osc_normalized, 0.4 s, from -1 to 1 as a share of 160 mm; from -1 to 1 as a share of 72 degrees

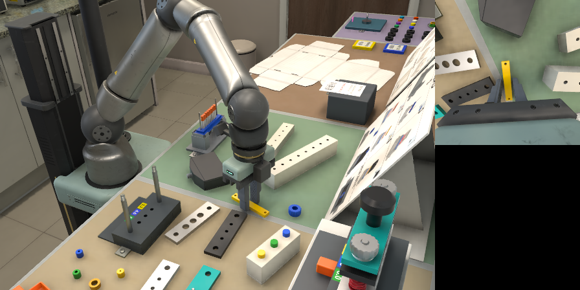R 519 -94 16, -1 0 -100, 30 95 0, 23. Camera 824 -751 623, -42 73 -54, 88 46 -6

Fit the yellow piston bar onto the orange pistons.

[-0.002, -0.001, -0.013, 0.000, 0.000, 0.000, 0.58]
